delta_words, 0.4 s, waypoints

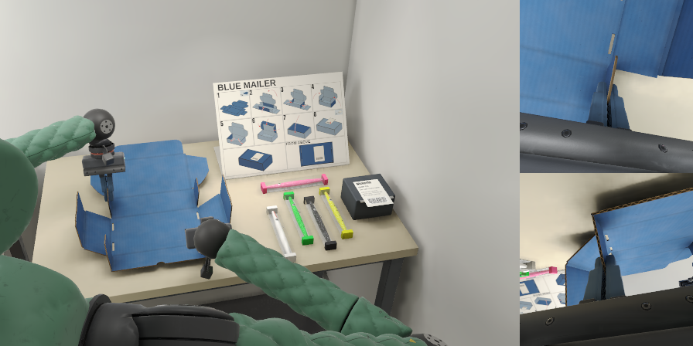R -124 963 1042, -17 63 76, -97 0 -22, 2. L -412 972 1202, 7 95 -31, -97 -1 -23, 2. Base. Camera 1880, 1 59 81, 100 -2 0

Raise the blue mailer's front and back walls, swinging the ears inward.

R left 8 up 5 away 35 tipnear 28 tipright 6 close 2 L right 8 up 10 near 27 tipaway 25 tipleft 5 close 2
